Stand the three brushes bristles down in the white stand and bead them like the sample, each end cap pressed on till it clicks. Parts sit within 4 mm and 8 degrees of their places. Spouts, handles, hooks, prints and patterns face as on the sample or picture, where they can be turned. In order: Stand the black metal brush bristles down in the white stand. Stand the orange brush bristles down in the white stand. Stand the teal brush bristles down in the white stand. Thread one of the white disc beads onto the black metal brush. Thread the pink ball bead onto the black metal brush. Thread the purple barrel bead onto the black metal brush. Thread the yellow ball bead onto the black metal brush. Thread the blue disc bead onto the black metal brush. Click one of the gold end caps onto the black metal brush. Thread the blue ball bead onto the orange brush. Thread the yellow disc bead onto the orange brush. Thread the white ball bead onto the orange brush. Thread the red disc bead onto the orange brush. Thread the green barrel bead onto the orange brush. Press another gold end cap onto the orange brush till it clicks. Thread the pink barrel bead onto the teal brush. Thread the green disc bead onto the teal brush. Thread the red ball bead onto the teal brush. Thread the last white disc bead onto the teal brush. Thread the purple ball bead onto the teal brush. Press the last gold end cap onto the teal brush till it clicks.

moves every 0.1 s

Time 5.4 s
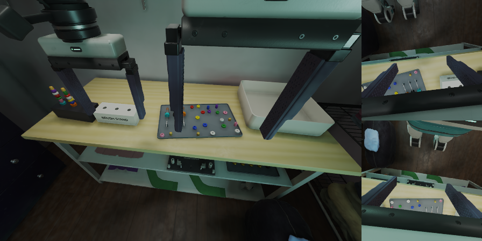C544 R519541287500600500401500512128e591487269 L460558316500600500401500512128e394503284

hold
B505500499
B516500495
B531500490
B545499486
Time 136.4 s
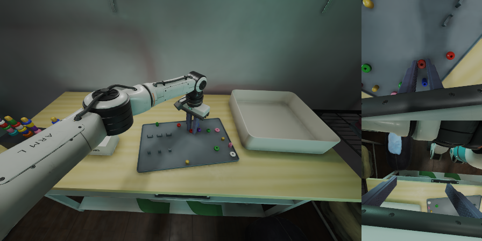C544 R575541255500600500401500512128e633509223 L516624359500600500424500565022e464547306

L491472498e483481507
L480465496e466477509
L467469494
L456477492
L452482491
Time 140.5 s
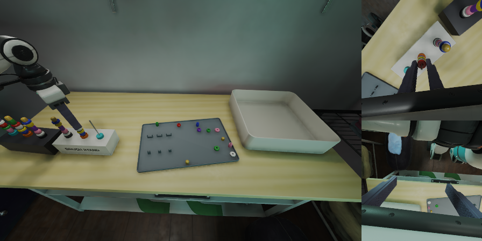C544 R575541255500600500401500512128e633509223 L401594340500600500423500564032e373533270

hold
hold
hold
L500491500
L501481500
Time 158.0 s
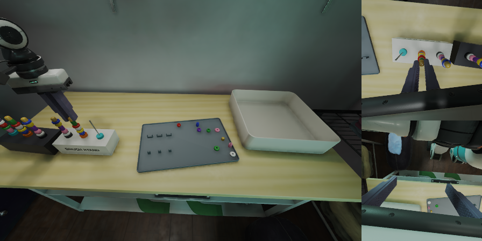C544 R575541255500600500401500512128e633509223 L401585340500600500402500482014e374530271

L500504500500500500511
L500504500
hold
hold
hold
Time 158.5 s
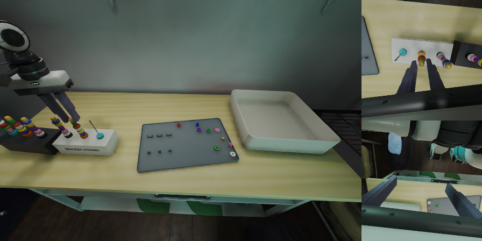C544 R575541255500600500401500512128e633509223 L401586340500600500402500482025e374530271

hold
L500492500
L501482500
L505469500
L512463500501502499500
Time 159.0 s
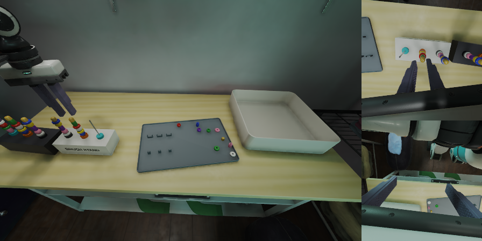C544 R575541255500600500401500512128e633509223 L403576340500600501402500482025e375529272

L530479500502508498500
L545502500504512498500e505496507
L552514501505514497500
L553515501505515496500
L553516500505515496500
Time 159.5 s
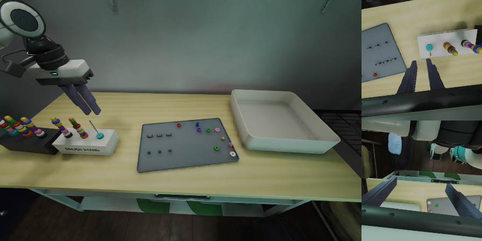C544 R575541255500600500401500512128e633509223 L428578340506600508400506507025e378527277

L553516500505515496500
L553515500505515496500
L553515500505515496500e513500516
L553516500505514496500
L552515500505514496500
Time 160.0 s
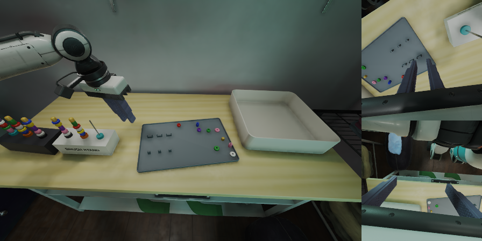C544 R575541255500600500401500512128e633509223 L457587340516598514407510535025e385528286

L552515499505515496500
L553515499505515496500
L553515500505514496500e525504521
L553515500505514496500e526505520
L552515500505515496500e527508519
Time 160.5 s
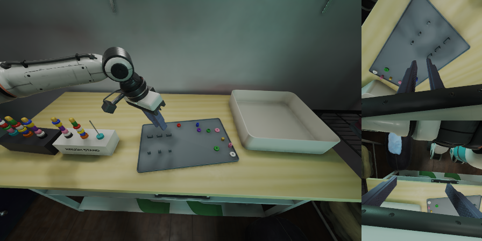C544 R575541255500600500401500512128e633509223 L487596339526595517421511560025e398532297

L552515499505515496500e529509518
L552515499506514496500e531510517
L553515499506514496500e533512516
L553514500505515496500e534511514
L552515499505515496500e535511512
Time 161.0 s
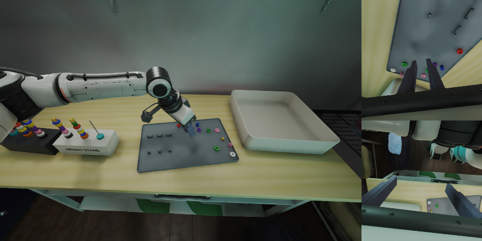C544 R575541255500600500401500512128e633509223 L516604339537591516442509581025e416537306

L552515499505514496500
L552514499506514496500
L552514499506514496500
L552515499505514497500
L551515499505514497500e540514500
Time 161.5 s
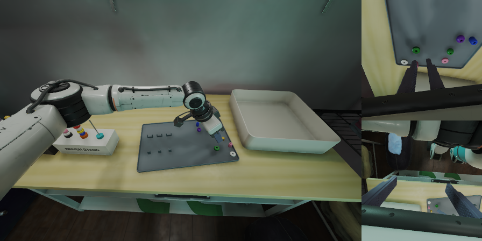C544 R575541255500600500401500512128e633509223 L545612337547587513467504594025e438545310

L547513499505513496500e537512498
L536510500504510497500e530508497
L522507500503506498500e518508497
L510503501502503499500e507505498
Le503500500
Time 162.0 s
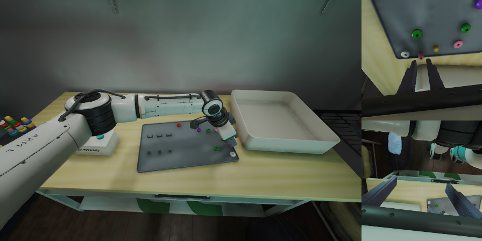C544 R575541255500600500401500512128e633509223 L559616336552585510480500598025e452550308

hold
hold
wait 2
L500504500
L500509500
L499514500
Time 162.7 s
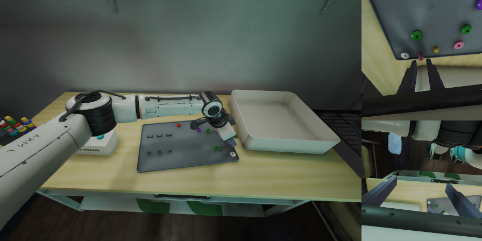C544 R575541255500600500401500512128e633509223 L559618337552585510480500598025e452551308

L499516500
L500514500
L501509499
L500504500
hold
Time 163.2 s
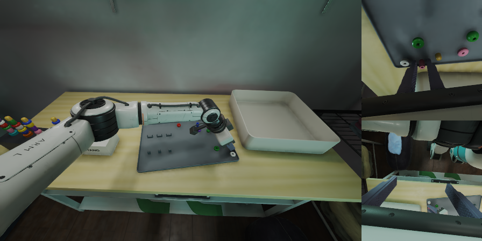C544 R575541255500600500401500512128e633509223 L559624336552585510480500598025e453554308

hold
L500500500500500500475
hold
hold
hold
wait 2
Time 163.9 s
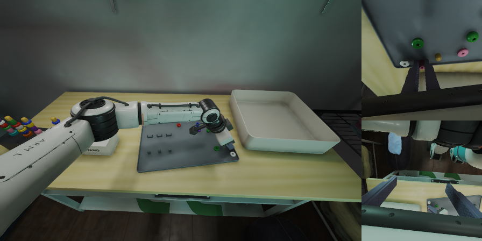C544 R575541255500600500401500512128e633509223 L559624337552585510480500598014e453554308

hold
hold
L500492500
L498482500500499500500
L488471501500497500500
L476466501500495500500
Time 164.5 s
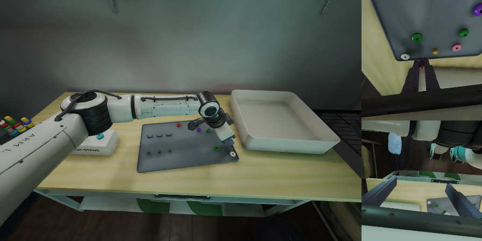C544 R575541255500600500401500512128e633510223 L555615337552585513477499597014e449551309

L462472501500491500500e460479504
L452480500499488500500e453481501
L447485500499487500500e451485497
L446486501499487501500
L447486501499487501500
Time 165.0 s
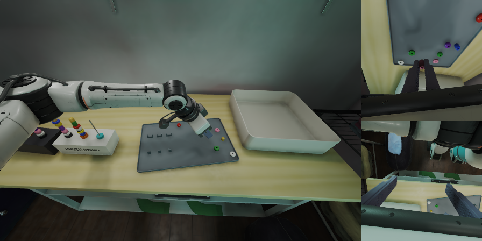C544 R575541255500600500401500512128e633509223 L531605337548585523457500591014e425541308

L447486501499486500500
L447486501500486500500
L446486501500487501500e459488481
L446485501499486501500e459487478
L446486501499486501500
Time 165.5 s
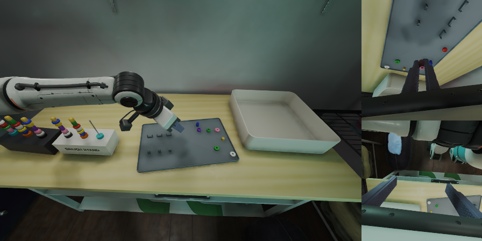C544 R575541255500600500401500512128e633509223 L499595338540585536433500575014e401535299

L446486501499486501500
L446485501500487500500
L446486500500487500500
L446486500499486501500e469495467
L447485501499486501500e473495467
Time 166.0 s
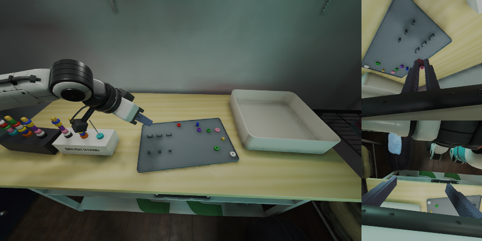C544 R575541255500600500401500512128e633509223 L472588339531585544418500557014e381534282

L447485501500486500500e476497465
L446486501500486500500e478500464
L446486500499487501500e481500465
L446486500499487501500
L446486500500486501500
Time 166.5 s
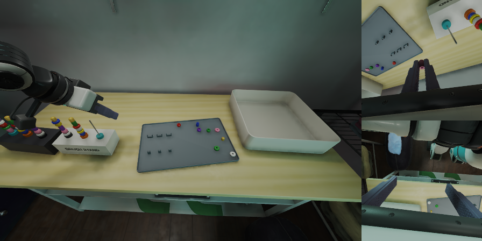C544 R575541255500600500401500512128e633509223 L439579339517585550405501532014e369533262

L446488500500486501500
L450490500500487500500
L462494500500490500500
L475497500500494501500
L488499500500497501500
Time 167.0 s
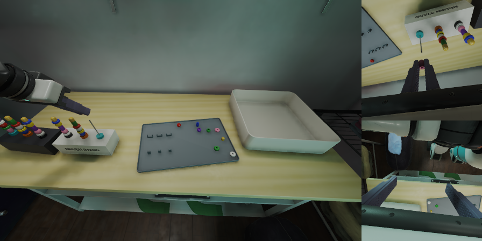C544 R575541255500600500401500512128e633509223 L418575339507585552401500514014e365536249

hold
L500500500
hold
L500502500
L501508500
L501514500
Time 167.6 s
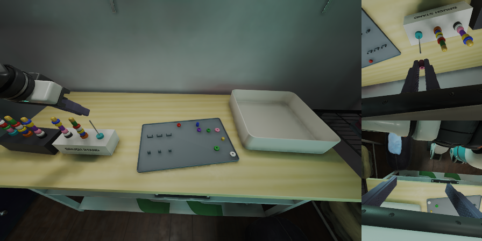C544 R575541255500600500401500512128e633509223 L418576339507585552401500514014e365536249

L500516501
L500517500
L500516500
L500516500
L500523500
